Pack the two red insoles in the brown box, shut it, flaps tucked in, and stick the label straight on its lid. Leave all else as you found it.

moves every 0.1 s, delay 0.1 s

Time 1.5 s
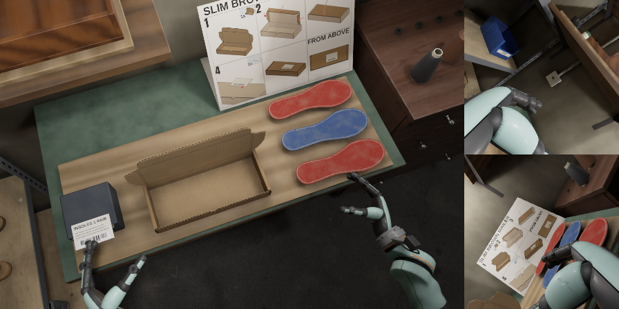C567 R570707314412487546541530586080t513490603i518589604m503590605e620724206 L456655278528491596592472471080t513510603i518411604m503411605e408654191

B516476439
B516474435
B515474436
B514477441
B512481451
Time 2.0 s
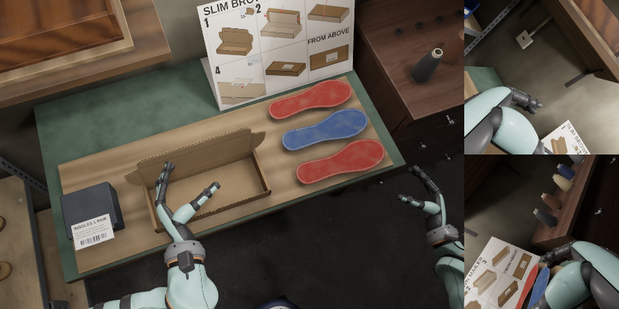C567 R607708318426487566560530574080t513490603i518589604m503590605e629723199 L488656310550492586582472450080t513510603i518411604m503411605e419654235

B509486466
B505493483
hold
hold
hold
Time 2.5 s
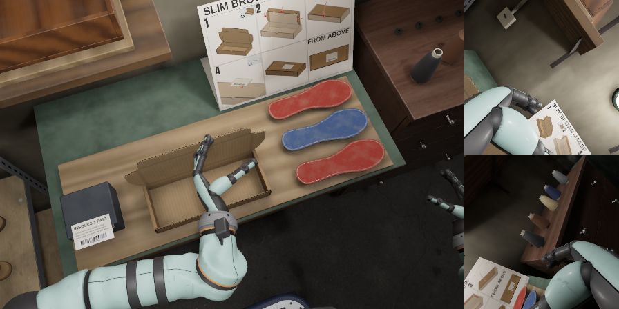C567 R616708316430487571565530570080t513490603i518589604m503590605e631723197 L497656316555491583579472445080t513510603i518411604m503411605e424654246

hold
hold
R501499500
hold
hold
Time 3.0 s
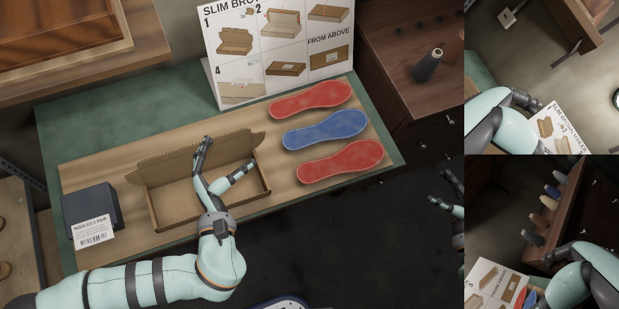C567 R617708316430487570565530570080t513490603i518589604m503590605e631723197 L498656316555492583579472445080t513510603i518411604m503411605e424654246

hold
R499499499500500499500 L500498498500500499500t500499500
R496500501500498495500t500505501i500495501m500495500 L499496498500499495500t500494501i500506501m500506500
R493500504501496491500 L498494496500498490500t500489501i500511501m500512500
R490500505501495487500m500495500 L497492494500497486500t500485501i500513501m500512500
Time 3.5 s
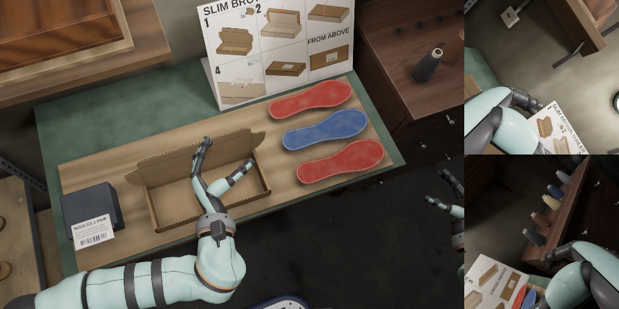C567 R615709317427492568565525572079t513493604i518585605m503586605e633723199 L497654315553487584577466446075t513504604i518418606m503416605e424654246

R487501506501494484500t500505501i500498501m500499500 L495492493500496483500t500487500i500511500m500512500
R486501506501493483500t500501500i500499500m500499500 L494492494501496481500t500489500i500511500m500512500
R486501506501493483500i500499500 L493492494500496481500i500504500m500503500
R486501506501493483500 L492494494500496482500t500498500i500500499m500501500
R486501506501493483500t500499500 L492495494500496482500t500498500i500501500m500501500
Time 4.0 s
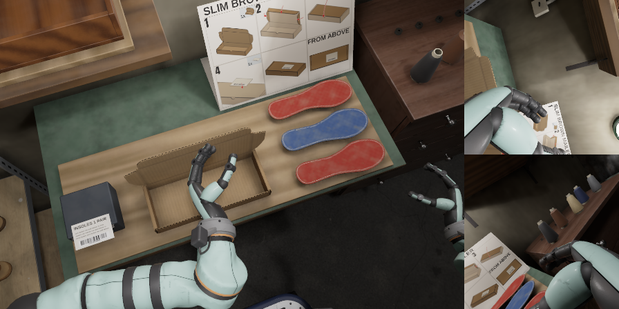C567 R607711321420515559560503580075t513496604i518583606m503584605e641721206 L493651313539471587565441452048t513490605i518430605m503429605e424658246

R485501506501493483500i500501500 L491496495499496482500t500489499i500508500m500505500
R485501506501494483500 L490497495499496482500t500499500i500503500m500502500
R485501506502494484500 L489498495499496482500t500496500i500504500m500503500
R485501506501493484500 L489499496499495482500t500505500i500498500m500501500
R486501507501493483500 L488499496499495482500
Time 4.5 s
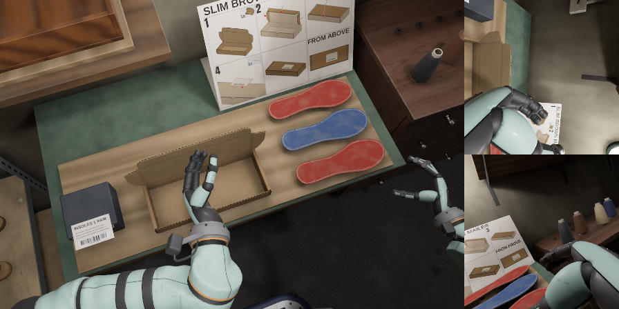C567 R599713325422539549547484587076t513495605i518584606m503584605e647719216 L487650311520463591544421457039t513485605i518435605m504433605e422661245

R486501507501493483500 L488501496498495482500
R485501506501493483500 L488502496498495482500
R484501505501493483500 L488502496498495483500
R485501506501494483500 L487503496498495483500
R485501506501494483500 L487504497498495482500
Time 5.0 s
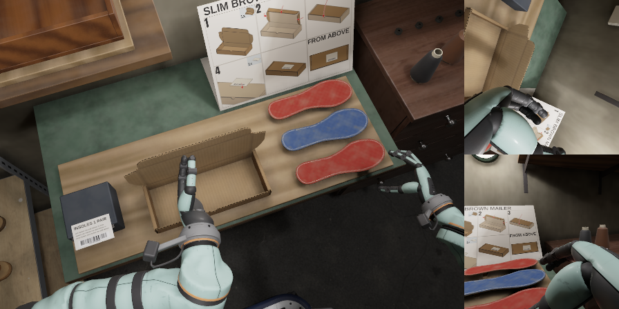C567 R591716329434562541528470591076t513495605i518584606m503584605e652717229 L479651309499463593518408464043t513489604i518433605m504433605e420665243

R484501506501493483500 L487505497497495482500
R484501506501493483500 L487506497497494483500
R485501506501493483500 L488506497497494483500
R485501506501493483500 L488507497497494483500
R484502505501493484500 L488508497497494483500e496509494
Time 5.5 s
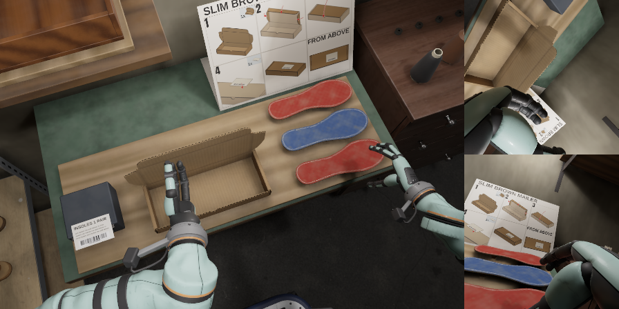C567 R583718333452581535504462592076t513495605i518584606m503584605e654712246 L472656309477473593489405470043t513489604i518433605m504433605e418667239

R483502505501493484500 L488507497497494482500e497509494
R484501506501494483500 L488508497496494482500
R484501506501494483500 L488508497496494483500
R484502505501493483500 L489509497497493483500
R484502505501493484500 L489509497497493483500
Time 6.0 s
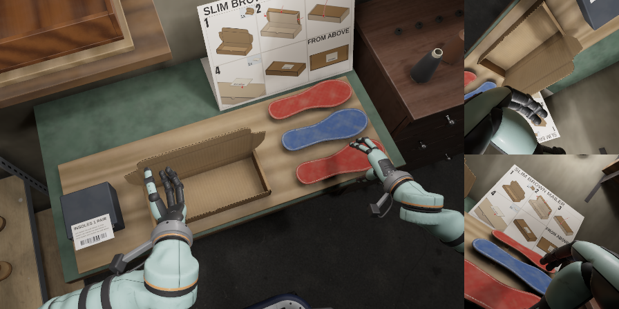C567 R575721336476592533480463591076t513495605i518584606m503584605e652707263 L465662308459490591461412473043t513489604i518433605m504433605e415671235

R487501505501494487500 L489509497496493484500
R490500503500496490500 L490509497496494485500
R495499500500498495500 L494505498498496490500
hold
hold
